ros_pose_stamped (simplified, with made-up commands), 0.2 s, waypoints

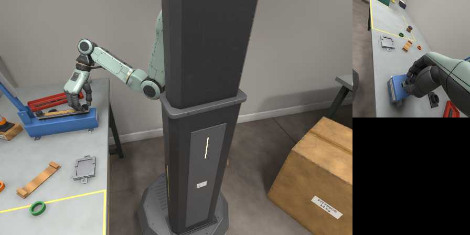R 288 403 916, 0 0 -100, -64 77 0, 23, tips 20 34 149, 31 77 150, 8 75 151, -13 48 80. Base. Camera -605 271 1508, 72 -27 -65, -35 -94 0
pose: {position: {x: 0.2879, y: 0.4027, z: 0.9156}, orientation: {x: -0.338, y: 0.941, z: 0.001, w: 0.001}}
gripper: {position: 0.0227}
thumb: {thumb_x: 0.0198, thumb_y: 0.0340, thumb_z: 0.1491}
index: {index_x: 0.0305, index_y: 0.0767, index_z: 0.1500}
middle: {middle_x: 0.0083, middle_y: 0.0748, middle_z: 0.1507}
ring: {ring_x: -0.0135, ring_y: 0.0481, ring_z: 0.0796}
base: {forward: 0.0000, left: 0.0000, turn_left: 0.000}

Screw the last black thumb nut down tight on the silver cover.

pose: {position: {x: 0.2884, y: 0.4024, z: 0.9159}, orientation: {x: -0.266, y: 0.964, z: 0.001, w: 0.001}}
gripper: {position: 0.0144}
thumb: {thumb_x: 0.0202, thumb_y: 0.0429, thumb_z: 0.1468}
index: {index_x: 0.0305, index_y: 0.0717, index_z: 0.1500}
middle: {middle_x: 0.0079, middle_y: 0.0686, middle_z: 0.1487}
ring: {ring_x: -0.0135, ring_y: 0.0486, ring_z: 0.0787}
